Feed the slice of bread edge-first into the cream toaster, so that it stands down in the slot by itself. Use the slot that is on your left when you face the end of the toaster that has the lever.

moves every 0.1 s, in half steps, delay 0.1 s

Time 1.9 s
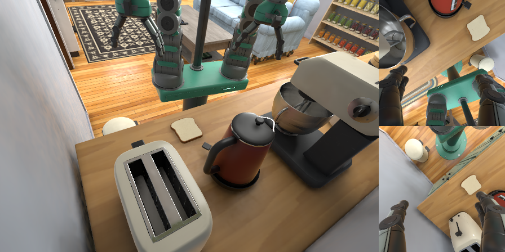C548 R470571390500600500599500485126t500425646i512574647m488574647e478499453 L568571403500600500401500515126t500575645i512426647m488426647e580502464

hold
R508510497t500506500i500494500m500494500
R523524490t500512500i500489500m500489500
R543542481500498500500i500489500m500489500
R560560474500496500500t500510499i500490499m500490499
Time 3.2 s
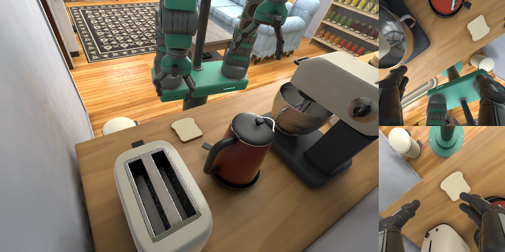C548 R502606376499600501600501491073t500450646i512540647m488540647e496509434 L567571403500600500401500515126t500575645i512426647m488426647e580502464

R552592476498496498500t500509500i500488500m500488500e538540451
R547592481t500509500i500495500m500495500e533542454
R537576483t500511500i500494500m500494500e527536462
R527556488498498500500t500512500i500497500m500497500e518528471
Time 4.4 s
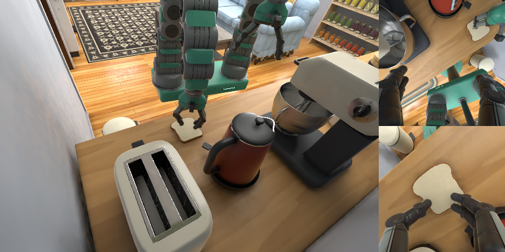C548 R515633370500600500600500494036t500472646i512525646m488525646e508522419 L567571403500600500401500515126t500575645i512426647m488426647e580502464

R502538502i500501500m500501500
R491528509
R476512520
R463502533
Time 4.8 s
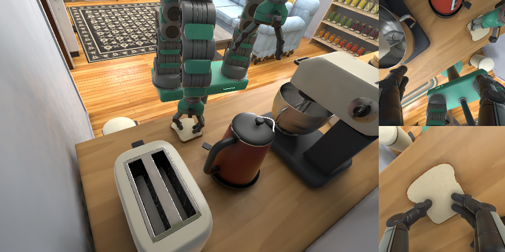C548 R514640371500600500600500494036t500473645i512526646m488526646e508526416 L567571403500600500401500515126t500575645i512426647m488426647e580502464

R453500545
R448502548
R449500546
R455500543
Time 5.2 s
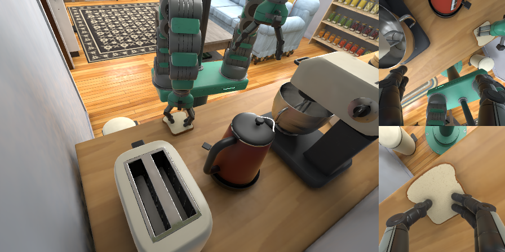C548 R504640380500600500600500494036t500473645i512526646m488526646e501524423 L567571403500600500401500515126t500575645i512426647m488426647e580502464

R463500535
R476502520i500500501
R489502509502498500500m500501501
Rt500499500
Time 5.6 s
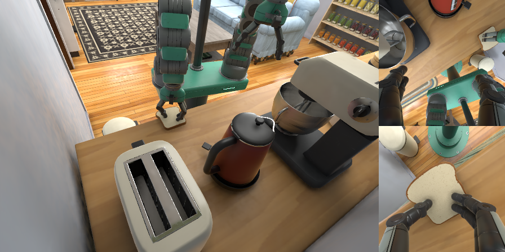C548 R498640387500600499600500494036t500473645i512526647m488526646e495523429 L567571403500600500401500515126t500575645i512426647m488426647e580502464

hold
hold
R498496502500500496500m500499500
R496488504499500490500i500500499
R493480508499500480500
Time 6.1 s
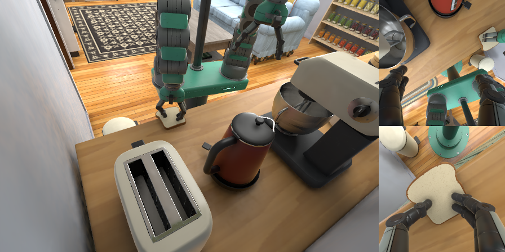C548 R497640387501600500600499495037t500473645i512526647m488527647e493522429 L568571403500600500401500515126t500575645i512426647m488426647e580502464

R491472511498500470500t500501500e410492528
R485472515498502466500e391498534
R480478521499502464500
R478486528499500462500i500499500
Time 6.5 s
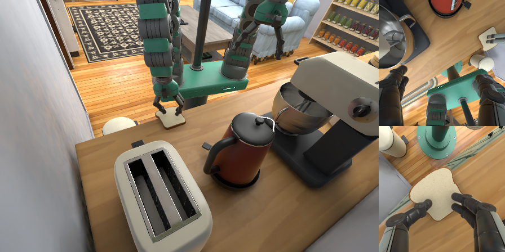C548 R496634389520598499598480494036t500473645i512526646m488526647e476521435 L568571403500600500401500515126t500575645i512426647m488426647e580502464

R475494534499500462500i500500501m500499499
R473496536499500462500t500502500i500499500m500497499
R473498534499500462500t500501500m500499500
R474498532499500462500t500502500i500498500m500498500
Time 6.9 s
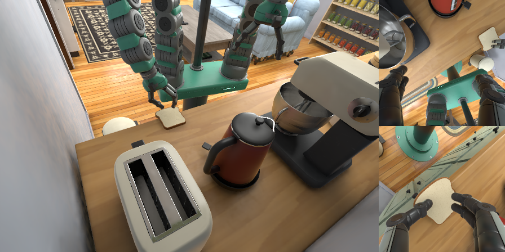C548 R492632396546589497589454494035t500474645i512526647m488525646e450528444 L567571403500600500401500515126t500575645i512426647m488426647e580502464

R472498532499500464500t500500501m500500501
R476504530499500464500t500500501m500499500
R480512525499500462500t500499500m500501500
R487522517499498462500
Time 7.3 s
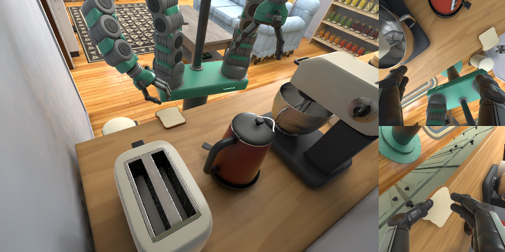C548 R487632403568573495573432495033t500475646i512524647m488524647e429542455 L568571403500600500401500515126t500575645i512426647m488426647e580502464

R491532509499498464500e422596500
R496540504499500464500e429596489
R496542502499500464500e435596481
R498538500498500466500e444588476
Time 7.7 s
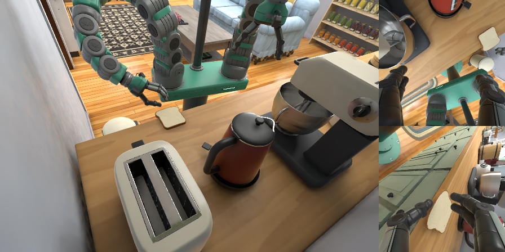C548 R486637405586551494551414497033t500474646i512524647m488525647e412562457 L567571403500600500401500515126t500575645i512426647m488426647e580502464

R500534496498500470500e456578469
R509526485500500478500m500499500e473562462
R520512471501498486500e491536453
R525502466501500492500e504512446
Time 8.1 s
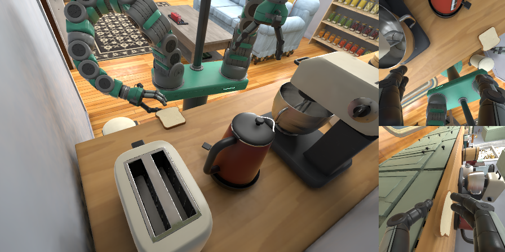C548 R486644404595530493530405498033t500474646i512524647m488525647e402580451 L567571403500600500401500515126t500575645i512426647m488426647e580502464

R524500468498500494500e507504452
R518500477
R509500489
hold
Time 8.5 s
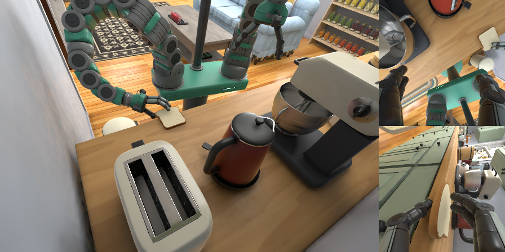C548 R491644397596526494526403499033t500474646i512524647m488524647e403582442 L567571403500600500401500515126t500575645i512426647m488426647e580502464

hold
Rt500501500i500499500m500499500
Rt500506500i500493500m500494500
Rt500512500i500488500m500488500
Rt500502500i500498500m500498500
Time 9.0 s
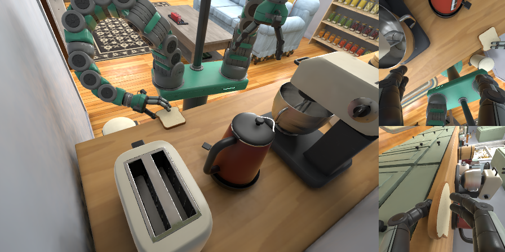C548 R491644397596526493526403499023t500479646i512519647m488519647e403582442 L567571403500600500401500515126t500575645i512426647m488426647e580502464

Rt500503499i500497499m500497499
Rt500503500i500496500m500496500
Rt500504499i500497499m500497499
Ri500497499
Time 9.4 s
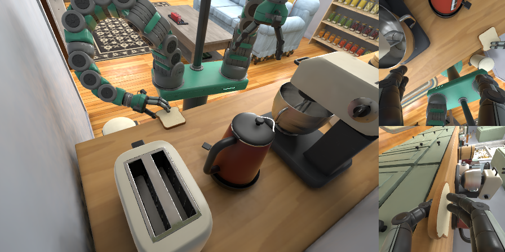C548 R491644397596526493526403499016t500483645i512516647m488516647e403582442 L567571403500600500401500515126t500575645i512426647m488426647e580502464

Rt500503500i500498500m500497500
Rt500502500i500498500m500498500
hold
R500494498506502500500t500502499m500498499
R502486496512506501500i500498499
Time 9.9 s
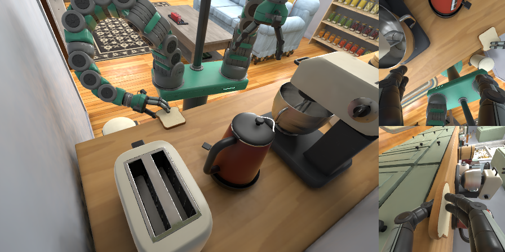C548 R491644397596526493526403498011t500485645i512513646m488514646e403582442 L567571403500600500401500515126t500575645i512426647m488426647e580502464

R504474494520510503500i500498500
R504464494528512504500t500501500
R505456492534514502500i500499500
R505454490536516503500
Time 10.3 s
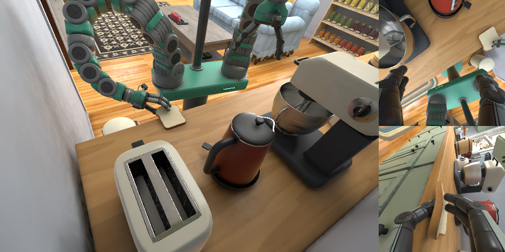C548 R492638396595529491527406480009t500487644i512512646m488512646e406574442 L567571403500600500401500515126t500575645i512426647m488426647e580502464

R505456490538516503500m500499500
R505456490536516505500
R505452486536518503500
R503448484536518501500
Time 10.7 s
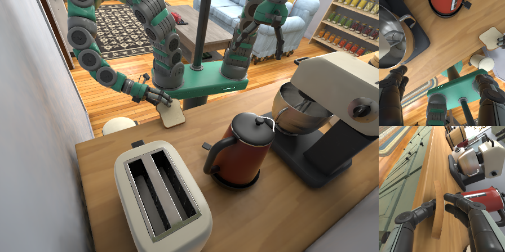C548 R493629394593535488526416453008t500487645i512511646m488512646e413560443 L567571403500600500401500515126t500575645i512426647m488426647e580502464

R500442478532520498500m500499500e544434501
R498436468530524496500t500501500
R493430455527528494500
R490424445523532492500i500499500
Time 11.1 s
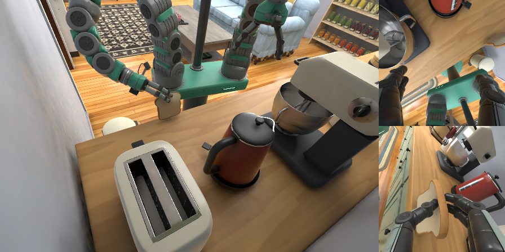C548 R492616388591538482516430431008t500487645i512511646m488511646e422545443 L567571403500600500401500515126t500575645i512426647m488426647e580502464

R488422441521534489500
R486420439521534489500
R486418439519534489500t500501500m500499500
R488418439519534489500e545452513
